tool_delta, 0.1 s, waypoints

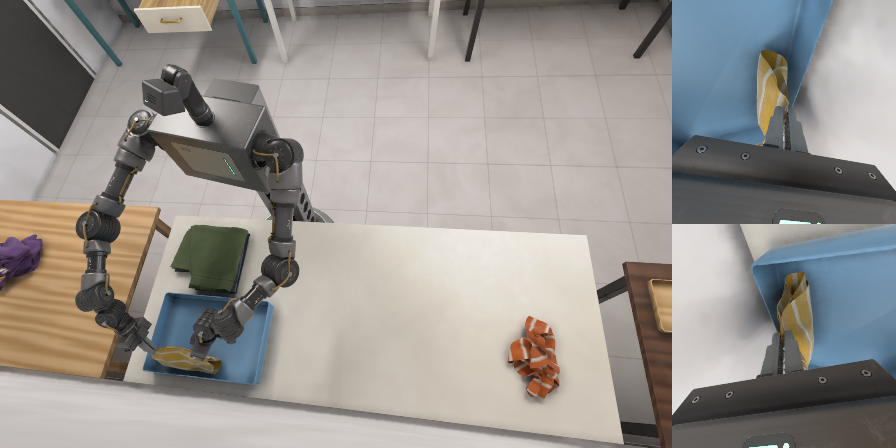R -825 1325 165, 32 83 -47, 12 46 88, 4. L -637 1325 144, -43 82 -37, -12 -46 -88, 5. Base. Camera 2270, -11 90 43, 99 12 0

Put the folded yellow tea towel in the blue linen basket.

R502522499504500499496 L497478501492500503502 B500500500
